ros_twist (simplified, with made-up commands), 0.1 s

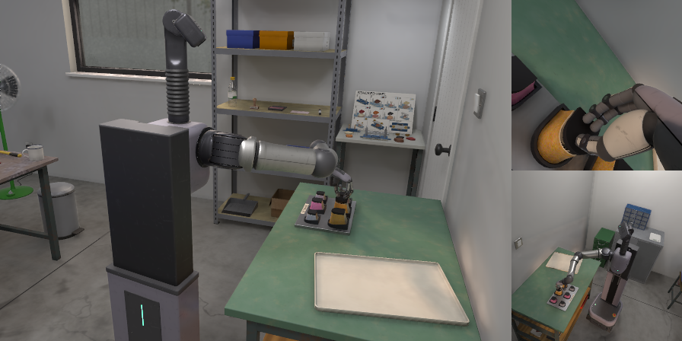R 529 -397 911, 0 -1 -100, 14 -99 1, 13, tips 13 27 105, 20 52 105, 5 52 105, -8 34 56. Base. Camera -926 -713 1505, 86 40 -33, 43 -90 2

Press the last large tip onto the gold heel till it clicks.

twist: {linear: {x: 0.000, y: 0.000, z: -0.043}, angular: {x: 0.00, y: 0.00, z: 0.00}}
gripper: {position: 0.013}
thumb: {thumb_x: 0.000, thumb_y: 0.000, thumb_z: 0.000}
index: {index_x: 0.000, index_y: 0.000, index_z: 0.000}
middle: {middle_x: 0.000, middle_y: 0.000, middle_z: 0.000}
ring: {ring_x: 0.000, ring_y: 0.000, ring_z: 0.000}
cmd_vel: {linear: {x: 0.000, y: 0.000}, angular: {z: 0.00}}
